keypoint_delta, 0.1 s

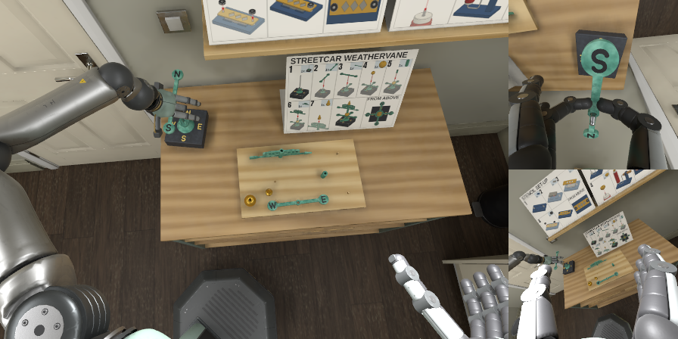R 255 447 -16, -3 47 88, 92 35 -15, 126, tips 0 -75 145, 23 74 147, 0 74 147, -23 74 147. L -261 877 462, 10 94 32, -99 7 11, 5, tips 0 14 129, 23 -80 145, 0 -9 131, -23 -77 145. Base. Camera 1960, -1 96 29, 100 1 0

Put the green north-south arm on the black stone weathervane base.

R500500501 L500529500506499500496500501t500482486i500500500m500528476r500500500 B500500500
